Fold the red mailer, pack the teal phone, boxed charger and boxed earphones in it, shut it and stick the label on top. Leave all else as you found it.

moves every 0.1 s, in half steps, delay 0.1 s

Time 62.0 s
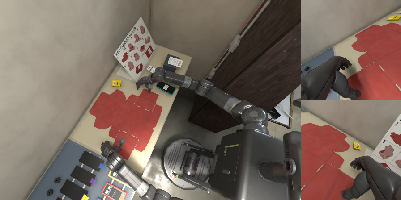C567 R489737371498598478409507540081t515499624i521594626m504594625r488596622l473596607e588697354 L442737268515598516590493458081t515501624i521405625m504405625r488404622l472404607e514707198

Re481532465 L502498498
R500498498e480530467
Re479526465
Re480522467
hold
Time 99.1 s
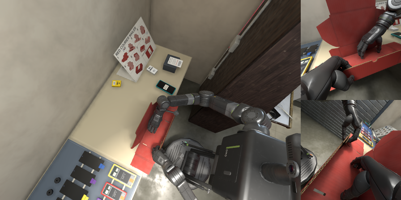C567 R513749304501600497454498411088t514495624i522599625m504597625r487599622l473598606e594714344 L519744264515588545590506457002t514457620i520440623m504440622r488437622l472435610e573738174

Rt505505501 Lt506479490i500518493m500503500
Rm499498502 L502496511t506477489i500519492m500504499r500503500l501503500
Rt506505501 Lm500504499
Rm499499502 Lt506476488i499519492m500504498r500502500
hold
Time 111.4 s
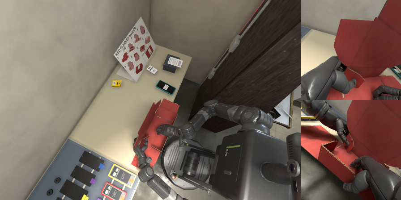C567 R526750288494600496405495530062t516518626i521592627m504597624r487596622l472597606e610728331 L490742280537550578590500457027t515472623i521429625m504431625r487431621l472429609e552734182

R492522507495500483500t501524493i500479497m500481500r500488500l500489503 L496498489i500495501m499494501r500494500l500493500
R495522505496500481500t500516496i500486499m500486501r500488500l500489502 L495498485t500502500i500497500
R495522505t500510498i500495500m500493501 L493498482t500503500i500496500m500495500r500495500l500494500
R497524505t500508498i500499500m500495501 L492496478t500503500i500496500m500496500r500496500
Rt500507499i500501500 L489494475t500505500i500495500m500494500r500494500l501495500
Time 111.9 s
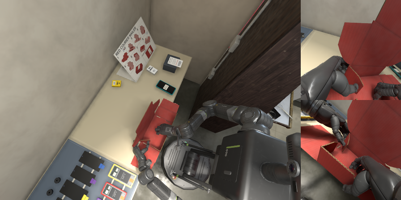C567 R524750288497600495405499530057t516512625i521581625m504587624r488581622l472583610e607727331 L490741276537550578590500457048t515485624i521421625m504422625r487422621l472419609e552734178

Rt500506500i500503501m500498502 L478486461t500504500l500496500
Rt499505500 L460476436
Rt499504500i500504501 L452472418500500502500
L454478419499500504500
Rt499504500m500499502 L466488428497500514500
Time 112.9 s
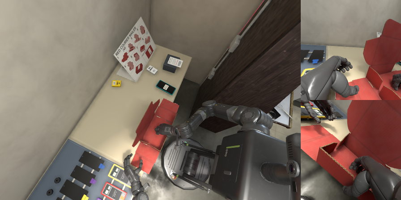C567 R524749288498600495405500530058t516510625i521579625m504586624r488581622l472583610e606727331 L478736247521563575585526454057t515489624i521417625m504417625r487417621l472415609e552729160

Rm500500502 L511502445486508597500
L515502448486510595500
L516506452487510591500e578520516
L516506452487514589500e571526539
L520508451488516587500
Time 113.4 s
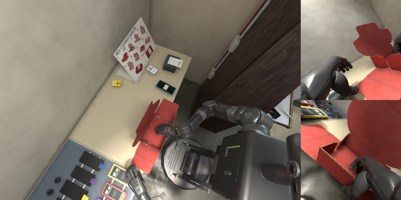C567 R524749288498600495405500530058t515510625i521580625m504586623r488581622l472583610e606727331 L480736232469567568536574444057t515489624i521417625m504417625r487417621l472415609e573732157

L522508452490518576500
L524512454491520562500
L523522458495526542500
L525538460499532526500
L524566462506536511500
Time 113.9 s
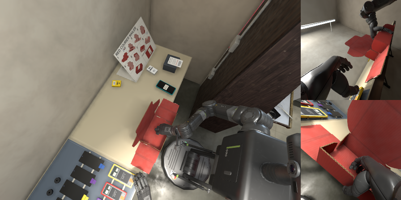C567 R524749288498600495405500530058t515510625i521580625m504586623r488581622l472583610e606727331 L485738221449549570489577438057t515489624i521417625m504417625r487417621l472415609e578734160

L523586466512538502500
L515570479511528498500
hold
hold
L499500504
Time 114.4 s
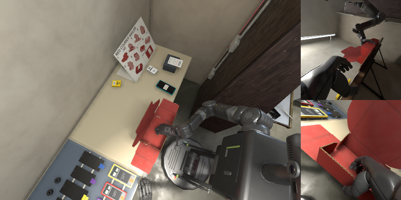C567 R524749288498600495405500530058t515510625i520580624m504586623r488581622l472583610e606727331 L490752214464542584471580448057t515489624i521417625m504417625r487417621l472415609e570733160

hold
Rt500502500r500501500 L499512504
Rt500499500i500507501m500501502r500504500l500503500 L498536508
Rt500496500i500508501m500502502r500507500l501504500 L501554515500502500500
Rt499495500i500509501r500507500l501505500 L504556521
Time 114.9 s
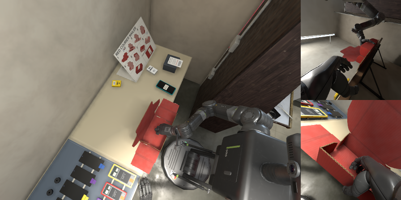C567 R524749288498600495405500530059t516509625i521580625m504586623r488582622l472584610e606727331 L491754215465542583472580447057t515489624i521417625m504417625r487417621l472415609e570733160

Ri501510500m500503502r500505500 L510544531
Rt500497499i501512500l500502499 L518524543
Ri501514500m501504502l500502499 L519492547498502500500
Rt500499499i501513500m501504503 L515454538494504499500e525500489
Ri501512500l499504499 L508424530493508496500
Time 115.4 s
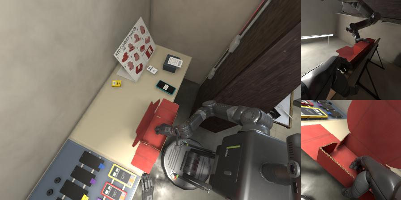C567 R524749289499600495405500530067t515504624i521584625m503588623r487589622l473587610e606727331 L494762221465542584471580448055t515489624i521419625m503419625r487416621l472415609e570735165

Rt500501500i501511500 L505410534489512494500i500496500m502496501
Ri500503500m502504504 L502414539486514491500i500495500m502496501
Ri499495500 L499418543484516488500
Ri499493500 L500422549484516488500i500497500m501497500
Ri500494500m502505504 L500428557486516491500i500498500m501498500
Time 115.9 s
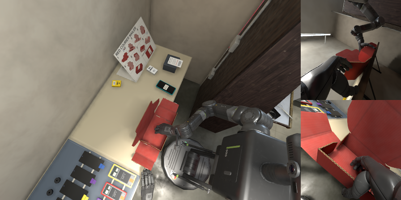C567 R524749289498600496405500531071t515504624i521593625m504587624r487589622l472591609e606727331 L495742229477551583470577444058t515489624i521417625m504417625r487416621l472415609e568733159

Rt499501501 L503434566489516494500i500499500
Rm502506505 L506446571489516492500
L509454575489516492500i500501500
Rt500501500m502507504 L510462580489516492500i500501500m500501500
Rt500501500 L511470584489518494500i500501500e443492529
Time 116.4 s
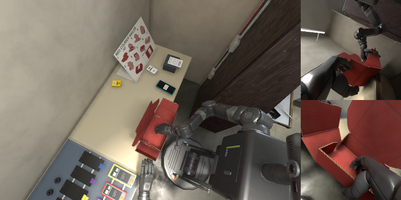C567 R524749289498600496405499531068t515504625i521589625m504587625r487589622l472591609e606727331 L497729243490559580468574441059t515489624i521416625m505415625r487416621l472415609e558731160

Rt500501500m502508503 L511482586489518494500m499502500e444492535
L508496588486516497500
Rm502509503 L508508588481514504500
L504520580470510514500
L501530566462504525500
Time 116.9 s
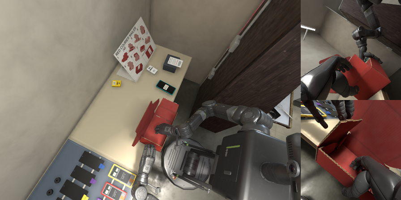C567 R524749289498600496405499531068t515505625i521589625m504587625r487589622l472591609e606727331 L501726262503568573461568438057t515489624i521418625m504417625r487416621l472415609e545729169

Rm502510503 L496536546459496532500t500498500i500501500r500503500l500503500
L496534528461492539500t500491500i500505500m500502500
L495528515466490544500t501482498i500510499m500505499r500504500l500504500
Rm502511503 L494524507473490550500t502471494i499517498m500509498
Rt500500499 L495520503480488547500t502473493i499518497m500510498r500504500l500504500
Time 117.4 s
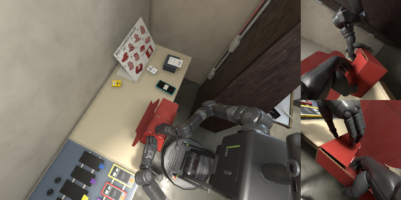C567 R524749289498600496405499531068t515505625i521589625m504588625r487589622l472591609e606727331 L500734272481585549449534421046t515481624i521420625m504419625r487419621l472418609e536726173

L498516502487488540500t501487497i500511499m500506500r500507500l500506500
L499514504493490533500t501489497i500510499m500506500r500509500l500508500
Rt500499500m502511503 L499514504496490528500t500493499i500508500r500509500l500508500
Rm502511503 L498516502497488526500t501491498i500508499
L496520501498486528500t501494499i500505499
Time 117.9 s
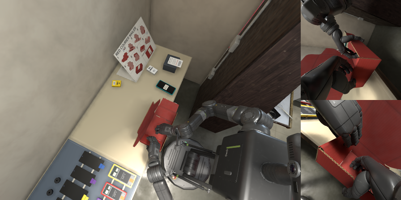C567 R524749289498600496405499531069t515505624i521589625m504588625r487589622l472591609e606727331 L499736271448577537450508414022t515468622i520432625m504431624r487431621l472428609e541727170

Rm502511503 L492526500497482534500t502491498i500507498m500502500r500503500l500503500
L487538501497478542500t502492498i500506499r500503500l500504500e574534505
L485538501498478540500t503485495i500509498m500504499e578534510
Rm501512503 L490526500499486524500t503482493i500511497m500505499e554522507
L492516498498494510500t503481493i500514497m500505499r500501500
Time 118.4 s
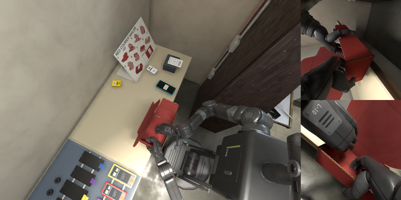C567 R524749289498600496405499531069t515505624i521589625m504589625r487589622l472591609e606727331 L498740271423558527464495407015t515464621i520434624m504435623r487435621l472433610e554733170

Lt503480492i500515496m500504499r500502500l500502500
L490514498t504478491i500517495m500504499r500503500
Lt504476490i500518495m500505499r500503500l500503500
Lt504475489
L490514498t504474488i500519494
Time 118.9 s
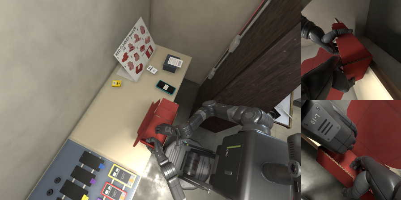C567 R524749289498600496405499531069t515505624i521589625m504589625r487589622l472591609e605727331 L498740271421556526465494407013t515464622i520434625m504437623r487439621l472437609e555734170

L490512498
Lt505473487i500520494m500506498
L490512498
Rm501512502
L493510496
L493506496
Rm501513502 L493502496
L493498496
L493494496
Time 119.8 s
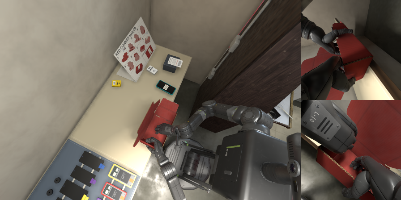C567 R524749289498600496405500531069t515505624i521589625m504588625r487589622l472591609e605727331 L498740271422556526465494407012t516463622i521434625m504438624r487439621l472437609e554733170

L494490499t503471486i499523492m501508497r500503500l500503500
L494490499
Rm501514503 L496490499
hold
Rt500501501
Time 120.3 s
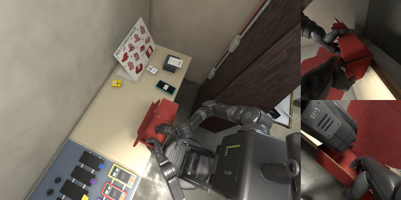C567 R524749289498600496405500531069t515505624i521589625m504588625r487589622l472591609e606727331 L498739270422557525465493407011t518462622i522434626m504438624r487442621l472440609e554733170

hold
L496492501t501475488i498522493m500509497
L494496501t500480491i498520494m500508497
L493500503t499483493i499518495m500506498
L491506502t499485494i500516495
L489514504t499486494i500515495m501504498
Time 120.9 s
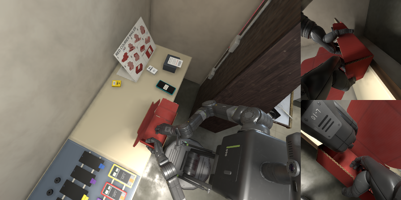C567 R524749289498600496405499531069t515505625i521589625m504589625r487589622l472591609e606727331 L498739270422557526465493407012t517463623i521435626m504439624r487442621l472440609e554733170

Rt500498499m501508502 L489520504t499486495i499514496
Rt500503500i500497501m500500501 L487528503t499487495i499512496m500502499
Rt500508500i500495500m500497500 L485534505t499487496i499511497
Rt500499500i500501500m500499501 L483538505t501485495m500501500
Rt500497500 L481538502t502485495
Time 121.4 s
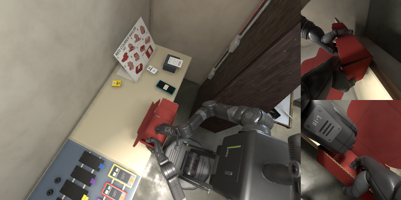C567 R524749289498600496405499531064t515509625i521587625m504589624r487589622l472591609e606727331 L498741271421556527465495407013t514467623i520437625m504440623r487442621l472440609e554733171

Rt500495499m501500502 L484536501
Rt500497499i500503500
Rm501500503 Lm500501500
Rt500500501
Rt500501500i500503500
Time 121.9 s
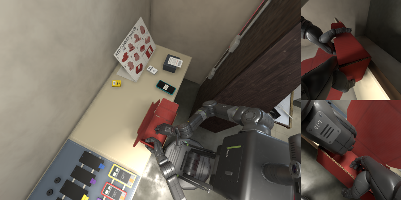C567 R524749289498600496405500531070t515503624i521588625m504589624r487589622l472591609e606727331 L497742272422556527464495407015t512468623i520437625m504439623r487442621l472440609e554733171

Ri500503500m501500503
Ri500503500m501500504 L486528499t504485496i501509498
Rt500501500 L490520498t504486496
L493514496
Rt500501501i500499500m501501504 Lm500501500
Ri500498500 Lt503487496
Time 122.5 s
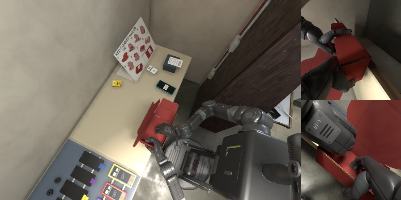C567 R523749289498600496405499531069t515505624i521590625m504587624r487589622l472591609e605727331 L497742272422556527464495407015t513468624i520436625m504439624r487442621l472440609e554733171

Rm501503504
Rm501503504
Rm501503504 Lt503485495i500511497
Rm501504504 Lt505474490i500516495m500505499
L492514498t506466484i500521492m500507497
Rt499501500 L492512498
Rm501505503 Lm501508497
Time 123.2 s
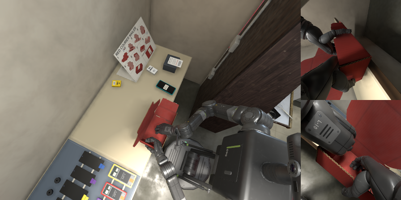C567 R524749289498600496405499531068t515505625i521589625m504587626r487589622l472591609e605727331 L497742272421556527464495407014t513466623i520436625m504439624r487442621l472440609e554733170

L495508497
L495506497
Rt500500499 L496502497
Rm501506502 L496498497
L496492497
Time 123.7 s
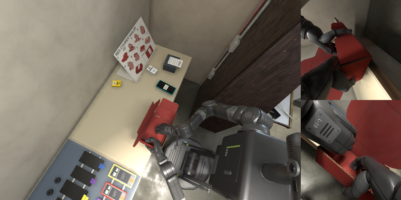C567 R524749289498600496405499531067t515506624i521589625m504587626r487589622l472591609e605727331 L497741271422556526465494407014t514466623i521436625m505439625r487442621l472440609e554733171

Rm501507503 L498488498
Rm501508503 L498486498t503469485i499522492m500509496e505504507
R506526499494498489500 L500484500e506504509
Rm501509503 L500484502t501469485i498522492m500510496r500503500l500502500e505502507
Rt500500501m501510503 Li497517494m500509497r501506498l500503500e501500504
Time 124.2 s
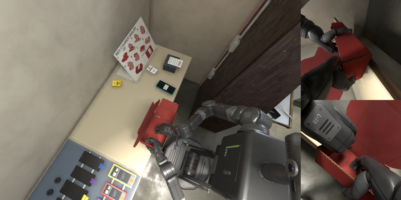C567 R524749289498600496405500531068t515505624i521589625m504587625r487589622l472591609e606727331 L497741270422557525465493407004t517461622i523442624m505442623r487441621l472440609e554734171

hold
Rm501510503
Rm501510503 Lt499470485
Rm501511503 L499494504t498474488i500513494m500507497
L497500504t497478490i501511495m500506497r500504499
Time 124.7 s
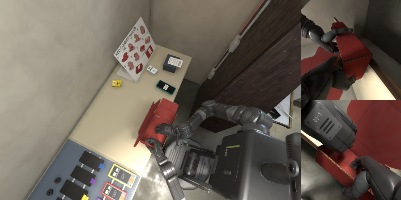C567 R524749289498600496405499531069t515504625i521589625m504588625r487589622l472591609e606727331 L497740271422557525465493407004t517462623i520443625m504443624r488443621l472443609e554734171

Rm501511504 L497508504t496481492i501509497m500505498r500503499
L497514504t495483493i500508497
L497518504t494484493i499507497m500504498
L495524503t495485494i499506498
L493530505t496485494
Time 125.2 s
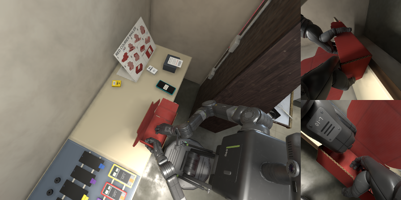C567 R524749289498600496405500531069t515505625i521589625m504589626r487589622l472591609e606727331 L496741271421556526465494407005t514463623i521443624m504443624r487443621l472443609e555734171

L491532504t497486495i500504499m501503499
L491530504t500486495
Rm502508502
Lt504486496
Lt505486496m500502499
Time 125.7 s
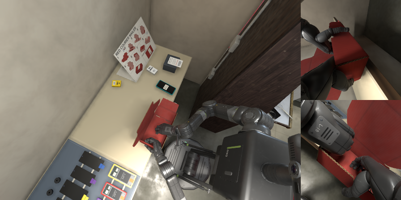C567 R524749289498600496405499531069t515505625i521589625m504590626r487589622l472591609e606727331 L496744271421555526465494407005t508464623i521444624m505443623r487443621l472443609e555734171

Lt506486496
Rt500497499i500503500m502512501r500503500l500503499 Lt506482494i500505498
R506524501495498493500t500495500i500505500m502515501r500505500l500504498 Lt508471488i499511496m500505498r501503499
R511518504498500498500m502516501 Lt509467484i499513494m500507497r501504499
R513508505500500502500t500497500m502516501 Lt510466483i499514494m500508497l501501500
R513492505500500502500
